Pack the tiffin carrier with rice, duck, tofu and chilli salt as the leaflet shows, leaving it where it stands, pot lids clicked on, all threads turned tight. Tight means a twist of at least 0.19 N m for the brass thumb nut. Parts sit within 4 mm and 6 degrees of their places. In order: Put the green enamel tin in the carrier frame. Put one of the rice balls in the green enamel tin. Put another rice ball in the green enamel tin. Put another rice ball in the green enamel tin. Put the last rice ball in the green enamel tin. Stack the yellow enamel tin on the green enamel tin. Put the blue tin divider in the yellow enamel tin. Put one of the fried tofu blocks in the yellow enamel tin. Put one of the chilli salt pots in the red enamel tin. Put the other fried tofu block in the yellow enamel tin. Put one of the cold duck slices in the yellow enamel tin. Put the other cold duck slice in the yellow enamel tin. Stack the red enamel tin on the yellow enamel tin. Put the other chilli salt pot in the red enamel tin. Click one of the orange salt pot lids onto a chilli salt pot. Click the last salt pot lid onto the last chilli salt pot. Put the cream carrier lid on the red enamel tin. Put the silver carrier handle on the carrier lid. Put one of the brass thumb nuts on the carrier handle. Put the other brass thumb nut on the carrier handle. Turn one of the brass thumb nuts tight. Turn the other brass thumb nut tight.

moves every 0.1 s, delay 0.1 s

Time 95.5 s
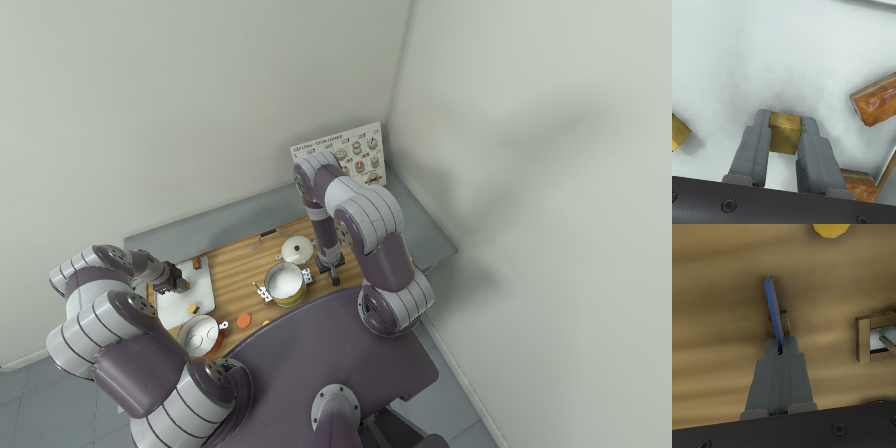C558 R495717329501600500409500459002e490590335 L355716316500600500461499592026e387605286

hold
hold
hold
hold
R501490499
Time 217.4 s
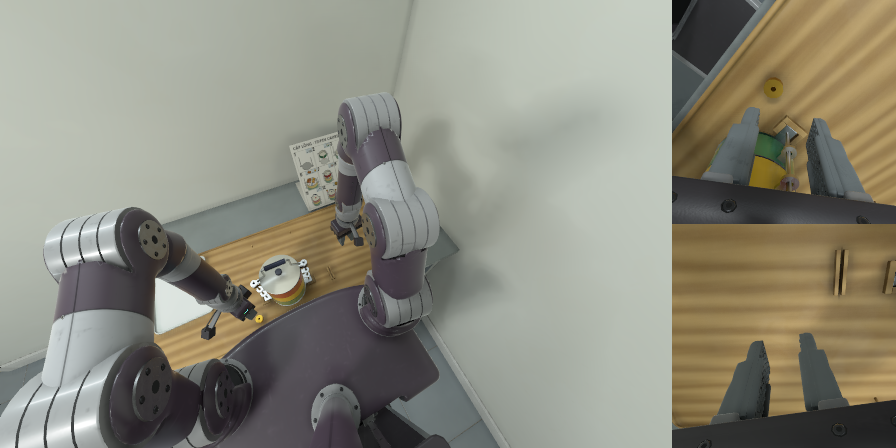C558 R508685347500600500415500448028e512559333 L431695288500600501415500553042e431570285

L504525496500496500500
L502515497501497500500
L501507498
hold
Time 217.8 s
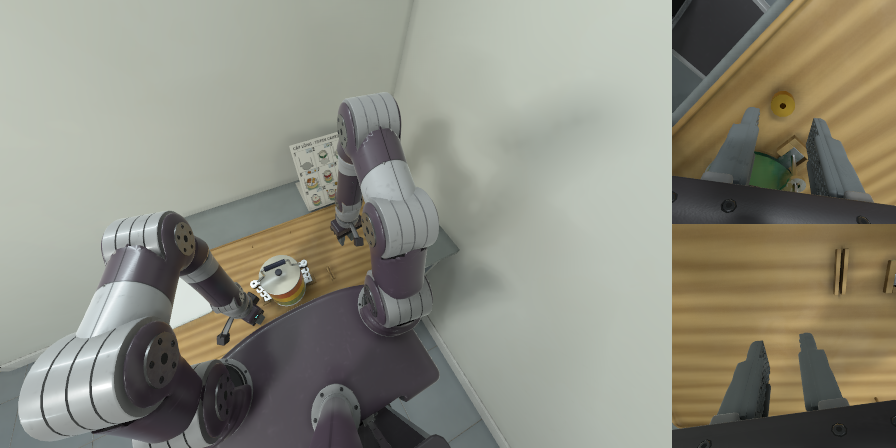C558 R508685347500600500415500448028e512559332 L433705286500600500412500548042e432578288

hold
hold
hold
hold
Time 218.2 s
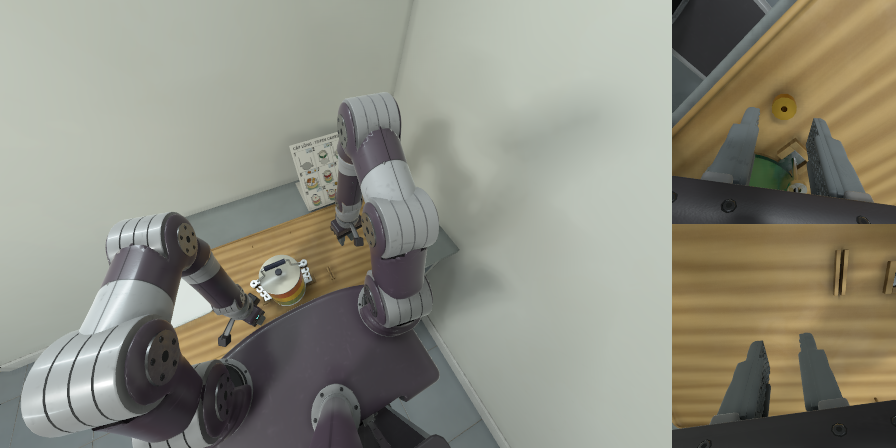C558 R508685347500600500415500448028e512559332 L432705287500600501412499548042e432579289

L500509499
L500519499
L500524499
L500522499
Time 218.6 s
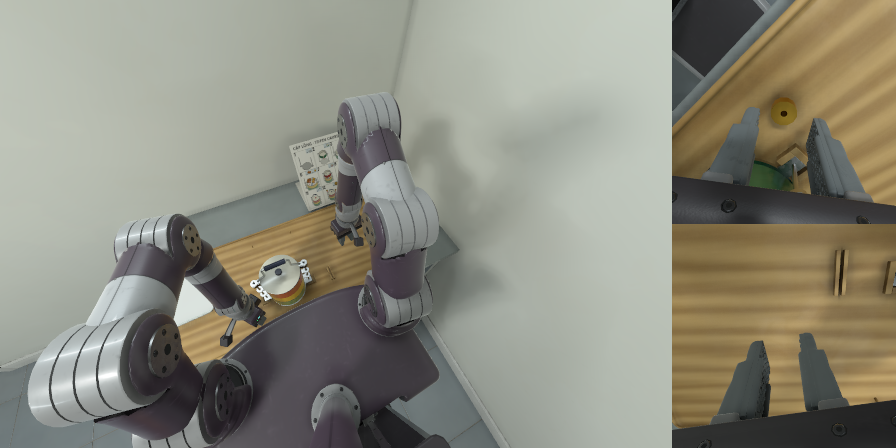C558 R508685347500600500415500448028e512559333 L432710287500600501412500548042e431586292

L500514499500500500500
L500506499
hold
hold
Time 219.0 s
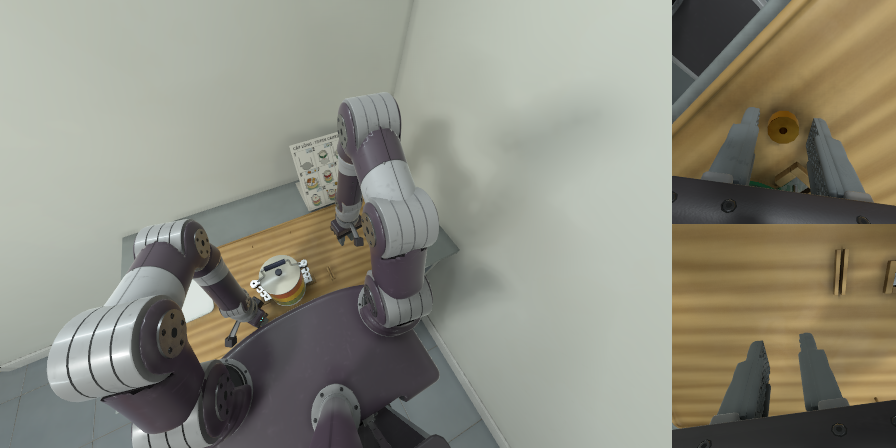C558 R508685347500600500415500448028e512559332 L432716287500600500412500548042e431590293

L500499500500500500477
hold
hold
hold
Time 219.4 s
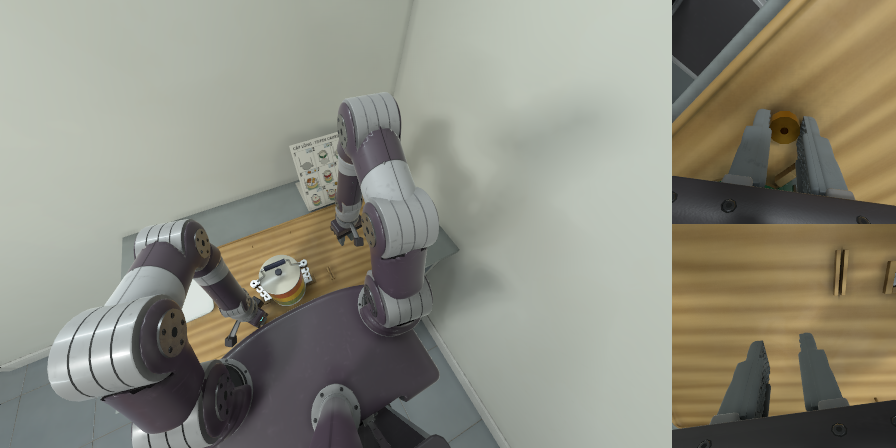C558 R508685347500600500415500448028e512559332 L432716287500600500412500548025e431590293

hold
hold
L500490499
L500478499
L500461499
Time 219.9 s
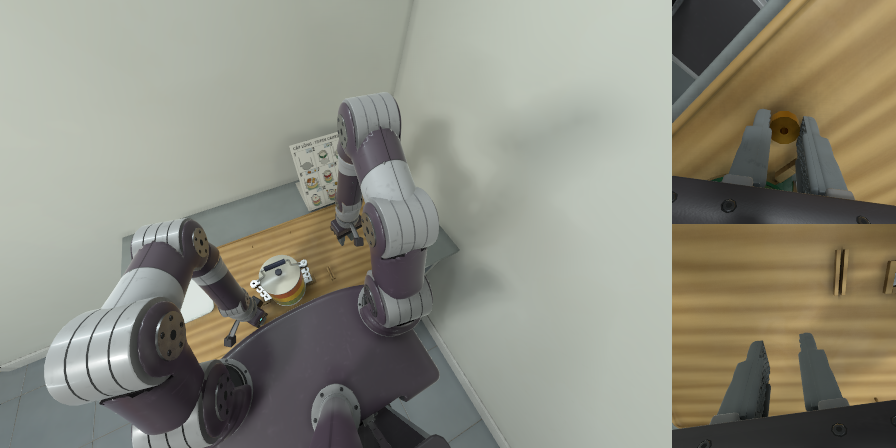C558 R508685347500600500415500448028e512559332 L432712287500600501412500548025e431585291

L501448499
L501445500500503499500
Re500500499 L501450501500507499500e505452479
Re500500498 L500458505499511500500e504460488
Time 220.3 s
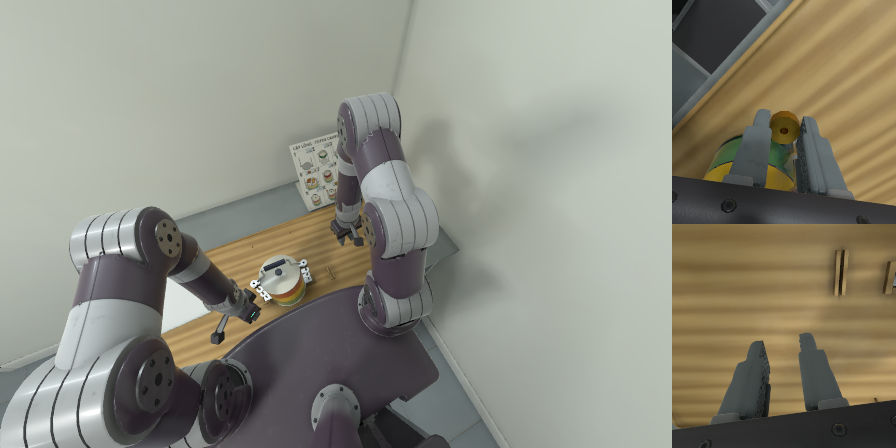C558 R508686347500600500415500448028e512560332 L433690287500600502415500552025e433564282

L501463510499515500500
L502467512499517500500
L502472512500516500500
L502479511500513500500
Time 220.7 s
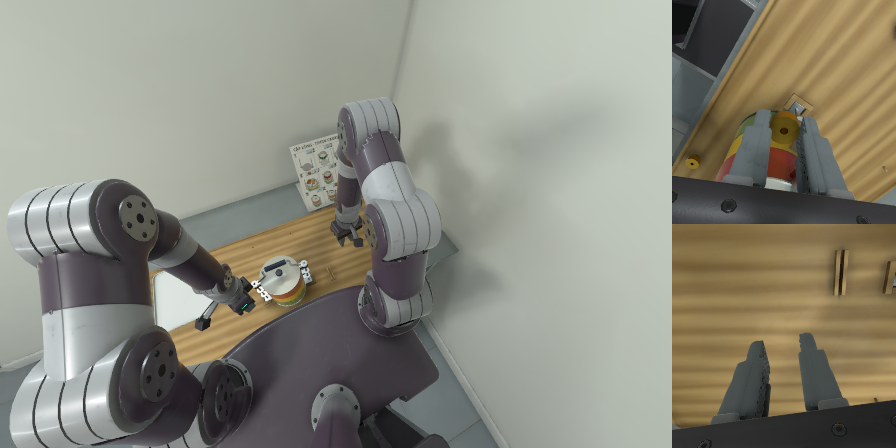C558 R508687347500600500415500448028e512561332 L433677292500600501428499570025e435551282

L503484510500510500500
L503485510500509499500
L502485511500510499500
L502485511500510499500
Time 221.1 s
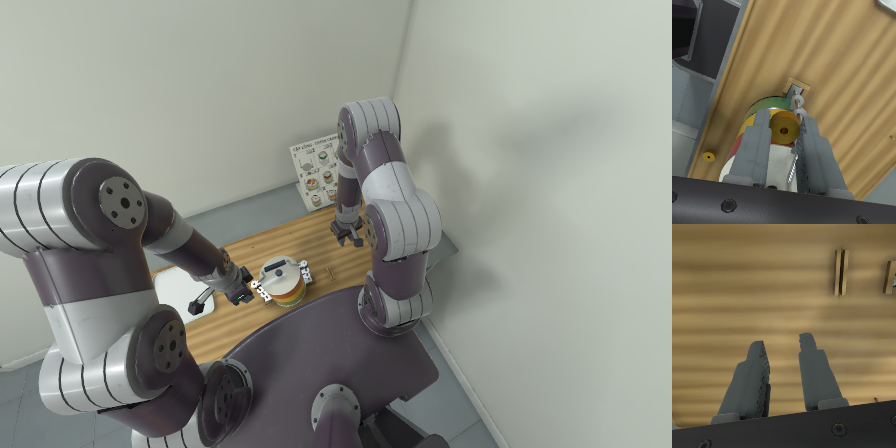C558 R508687347500600500415500448028e512561332 L434670297500600500439500580025e436545281

L503484515500511500500
L504483520500513500500e507495489
L504490519500513500500e505500494
Re500500501 L502500511500509500500e502504503
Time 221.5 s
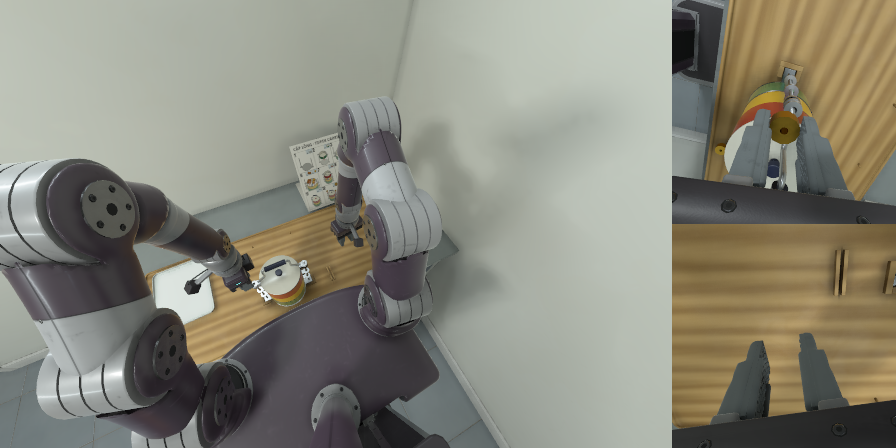C558 R508686347500600500415500448028e512560331 L436663304500600500455500589025e438542277

L501505504500505500500e500504507
L500503501501502500500e499502504
Le500500501
hold
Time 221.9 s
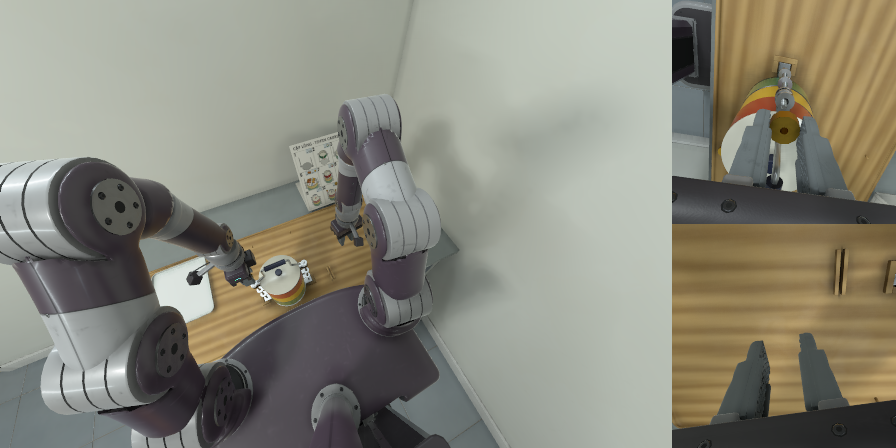C558 R508686347500600500415500448028e512560332 L436665306500600500459500591025e438544279

hold
hold
L500500499
L499502499
L499504499
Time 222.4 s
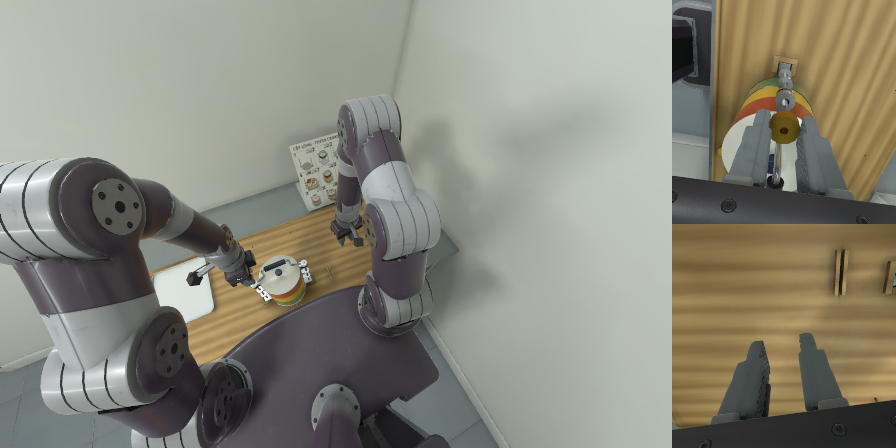C558 R508686347500600500415500448028e512560332 L436665306500600500459500591025e438544280

L500504499
L500504499
L500505498
L500505498500500500500
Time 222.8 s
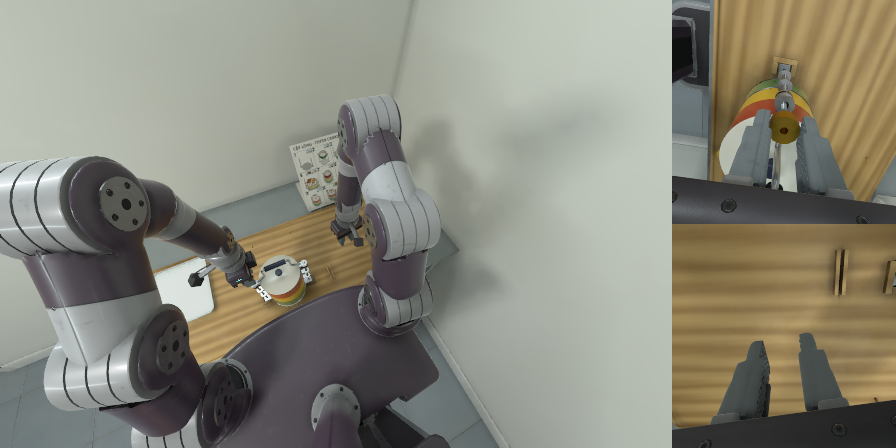C558 R508686347500600500415500448028e512560332 L436667306500600500459500591025e438545282

L500505499
L500505499
L500505499
L500504499
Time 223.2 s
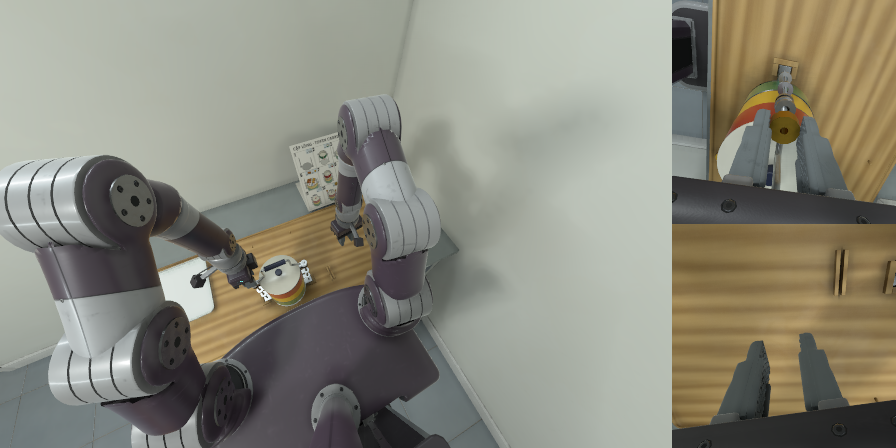C558 R508686347500600500415500448028e512560332 L436670306500600500459500591025e438547284

L500504499
L500505499
L500505499
L500505499
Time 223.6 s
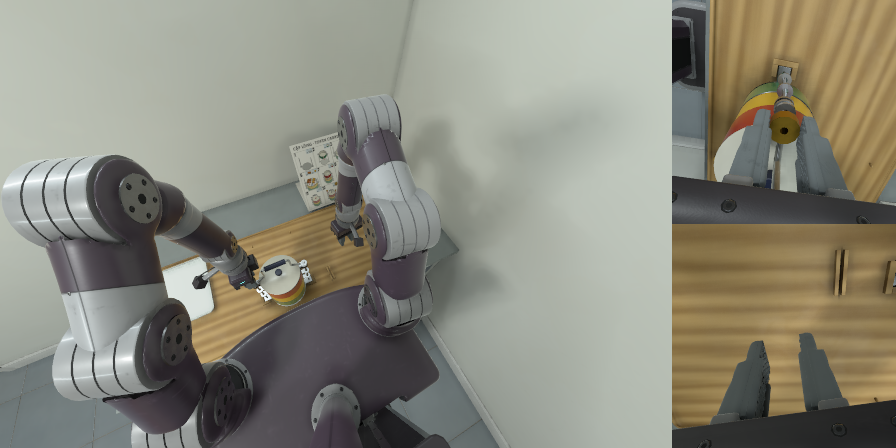C558 R508686347500600500415500448028e512560332 L436672306500600500459500591025e437549286

L500505499
L500504498
L500499499
hold
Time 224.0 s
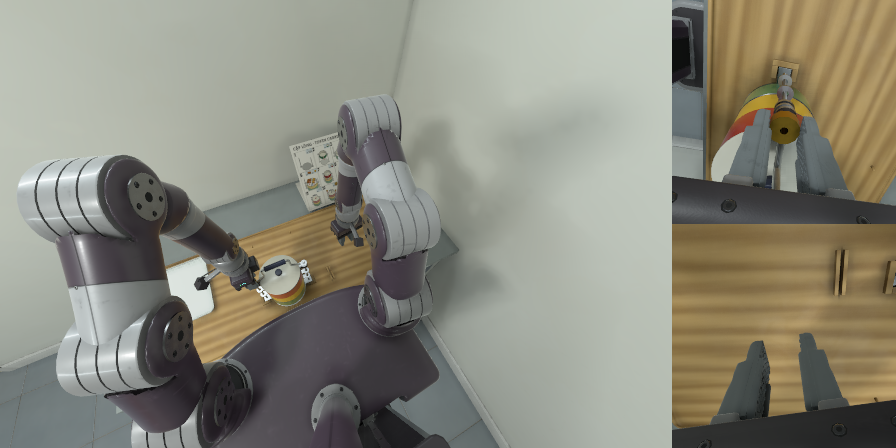C558 R508686347500600500415500448028e512560332 L436674306500600500459500591025e437550287

hold
hold
hold
hold
R498501493500494500503
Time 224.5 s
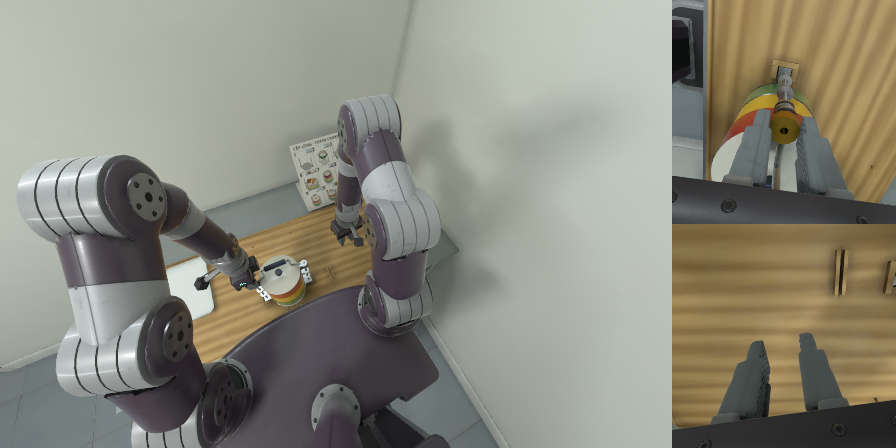C558 R508686347500600500415500448028e512560332 L436674306500600500459500591025e437550287

R495504485500486500500
R490507474500476500500e489505491 Le500500501
R487510464500467500500e487508482 Le500500502
R487512460500462500500e481510485
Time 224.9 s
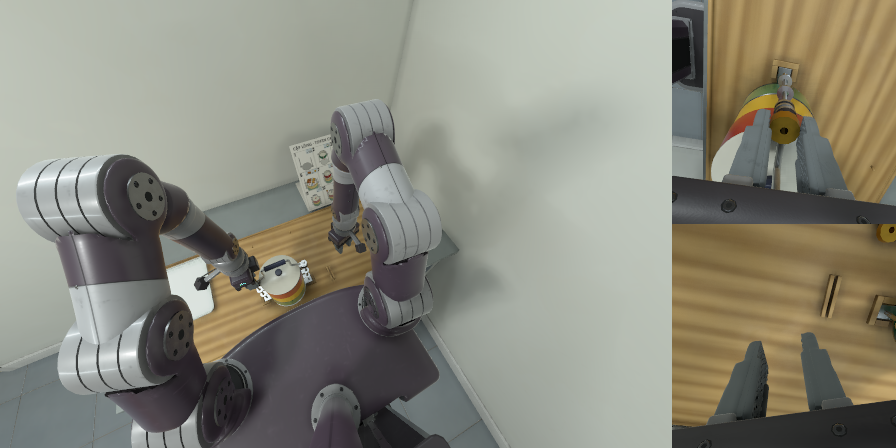C558 R504689337500600500436500423031e508562327 L436674306500600500459500591025e437549287

R487513458500460500500e474511493
R487514458500460500500e469514495
R485515459499460500500e467516489
R486517459499460501500
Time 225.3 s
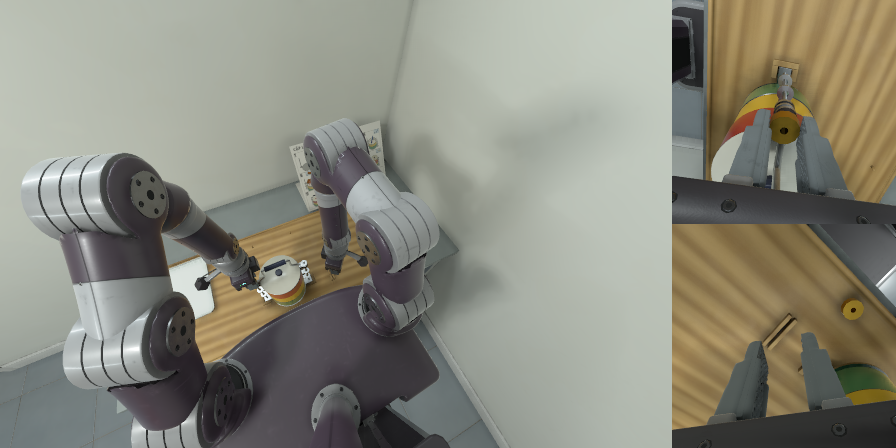C558 R498695320501600500490500401031e495568323 L436674306500600500459500591025e437550288

R487518460500461501500
R489518465500465501500
R491519472499469501500
R494516483499478501500
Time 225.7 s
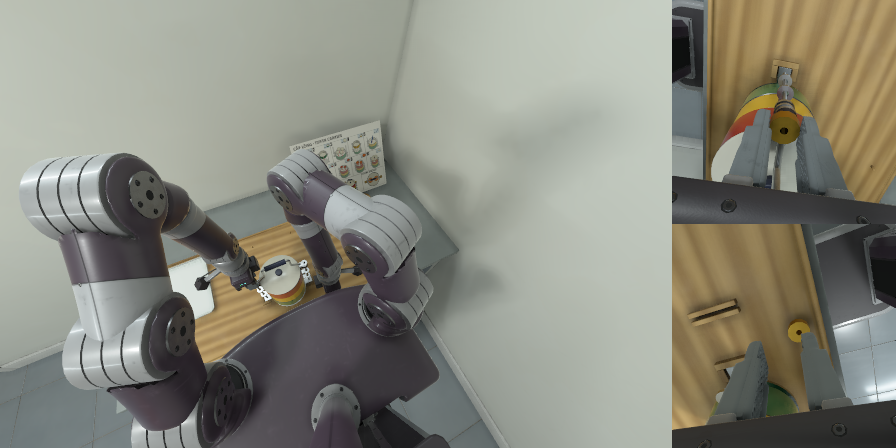C558 R494703306501600500541500409031e481577315 L436674306500600500459500591025e437550288

R498511492499487501500
R500505497500494500500
R500502499500498500500
hold
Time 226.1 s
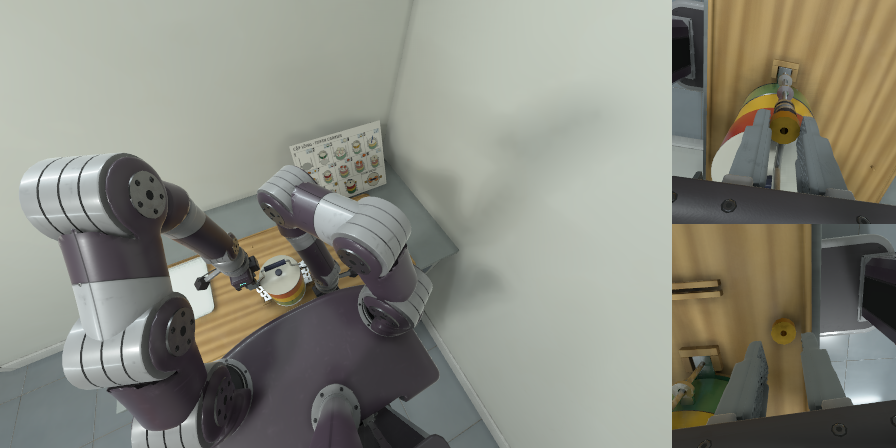C558 R493707304501600500552499415031e479581314 L436674306500600500459500591025e437550288

hold
R500509499
R500519499
R501524499
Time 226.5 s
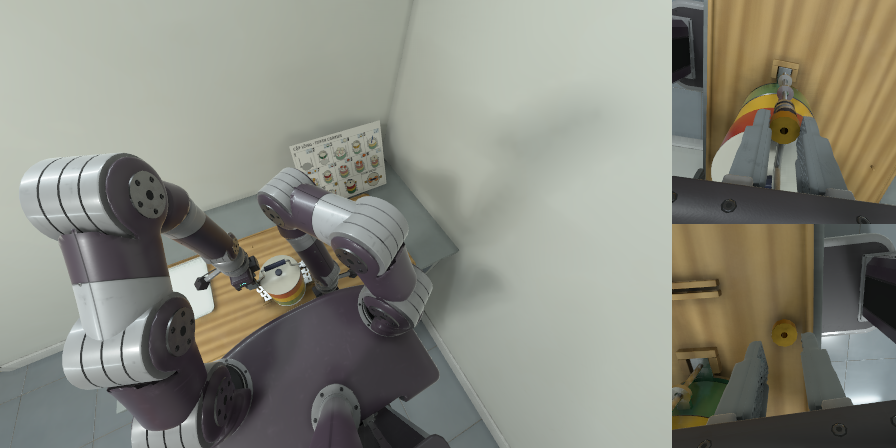C558 R493711304501600499552499415031e477586315 L436674306500600500459500591025e437550288

R501522499
R500514499501499501500
R500506499
hold
